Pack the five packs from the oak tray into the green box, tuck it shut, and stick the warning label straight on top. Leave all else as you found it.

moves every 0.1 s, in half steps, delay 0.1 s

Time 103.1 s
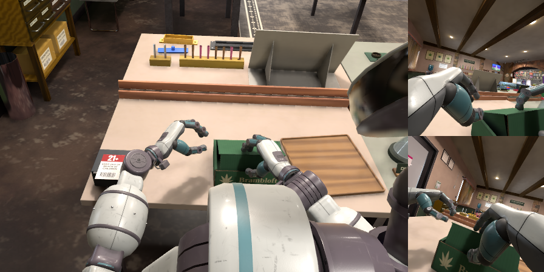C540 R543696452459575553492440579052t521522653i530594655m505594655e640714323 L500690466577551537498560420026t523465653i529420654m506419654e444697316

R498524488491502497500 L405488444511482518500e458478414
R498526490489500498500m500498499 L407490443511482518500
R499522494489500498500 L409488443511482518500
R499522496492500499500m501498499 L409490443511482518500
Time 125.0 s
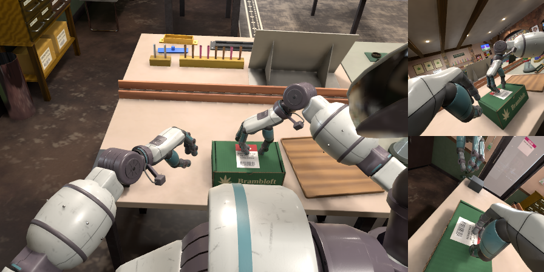C540 R549701472501600501401501516028t521533654i530582654m506582654e647672388 L495680438545582536465553423014t521460654i530425655m506425654e411665298

hold
Ri500501501
Ri500502501
hold
hold
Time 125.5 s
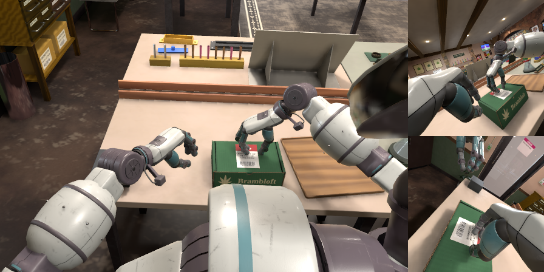C540 R549701471501600501401501516028t521533654i530581654m506582654e647672388 L495680438545582536465553423014t521460654i530425655m506425654e411665298

Ri500503501
R502506500t500498500i500505501m500503501 Lt500502500i500497500m500498500
R502498500t500494499i500510500m500507500 Lt500505500i500494500m500494500
R504480497500502500500t500491500i500514500m500512500 Lt500508500i500491500m500491500
R510454490500504502500t501489500i500516500m500513500 Lt500510500i500490500m500489500
R527438479503508508500t501489500i500509500m500510500 Lt500511499i500489500m500489500
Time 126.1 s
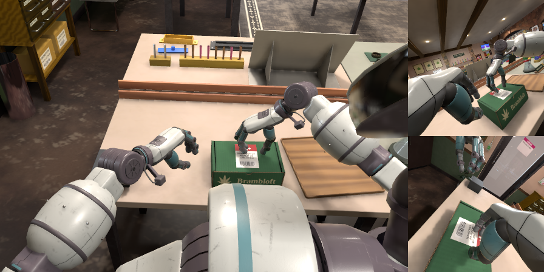C540 R550697471501600501402500517049t521525653i530595655m506594655e649672388 L495680438545582536465553423031t521467654i530416655m506416654e411665298

R552440458505514515500i500503500m500505500 Lt500512499i500489500m500489500
R572450445506520523500t500496500m500501500 Lt500512500i500489500m500490500
R583452439507522527500 Lm500493500
R582454437509522527500
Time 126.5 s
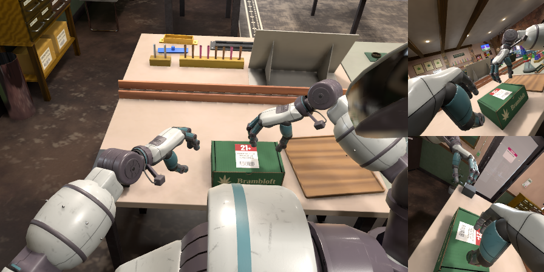C540 R562686462487599507405486529060t521518653i530599655m506599655e665677376 L495680438545582536465553423058t521481653i530403655m506403654e411665298

R580456437507524527500
R574460438506522525500
R566464446506520521500
R554470458505514517500
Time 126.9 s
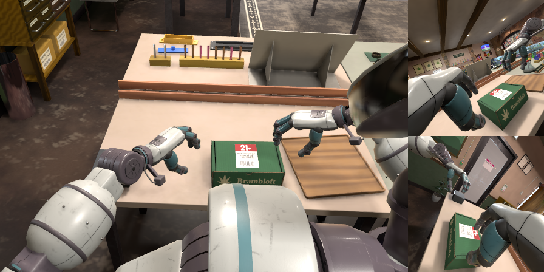C540 R576677450473595516415469542060t521518653i530598655m506598655e681682356 L495680438545582536465553423060t521482654i530402655m506402654e411665298

R536480473502510512500
R520490484501506508500
R507498493
R504500497
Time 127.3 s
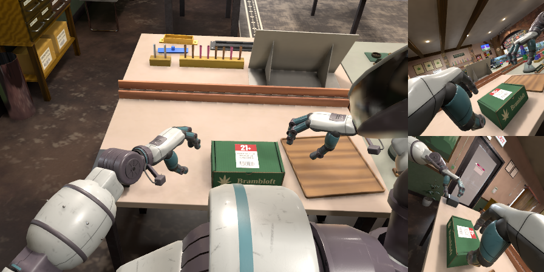C540 R581674446467593519419462545060t521518653i530598655m506598655e686683349 L495680438545582536465553423060t521482654i530402655m506402654e411665298

hold
hold
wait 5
L500498498
hold
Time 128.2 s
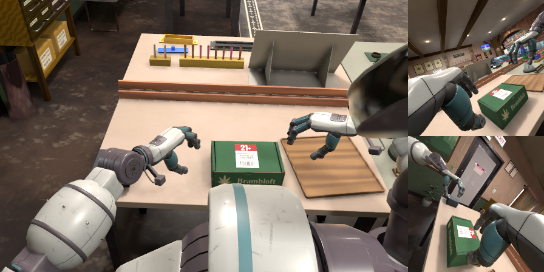C540 R582674446468593519419463545060t521518653i530598655m506598655e686683349 L495680438545582536465553423060t521482654i530402655m506402654e411665298

hold
hold
hold
hold
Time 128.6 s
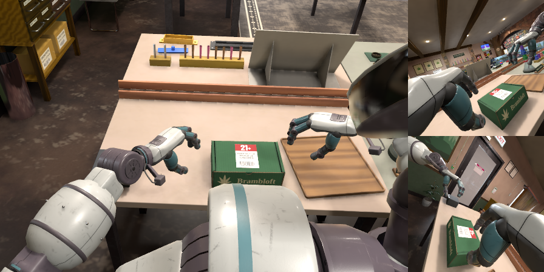C540 R582674446468593519419463545060t521518653i530598655m506598655e686683349 L495680438545582536465553423060t521482654i530402655m506402654e411665298

hold
hold
hold
hold
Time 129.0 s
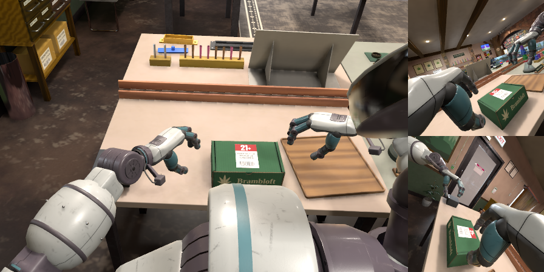C540 R582674446468593519419463545060t521518653i530598655m506598655e686683349 L495680438545582536465553423060t521482654i530402655m506402654e411665298

hold
hold
hold
hold
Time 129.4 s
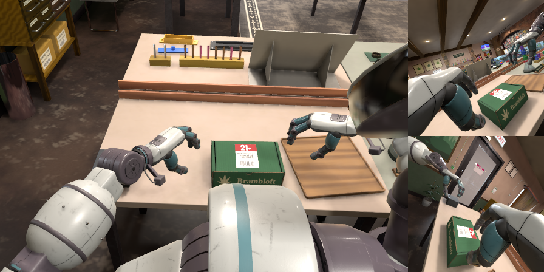C540 R582674446468593519419463545060t521518653i530598655m506598655e686683349 L495680438545582536465553423060t521482654i530402655m506402654e411665298

done
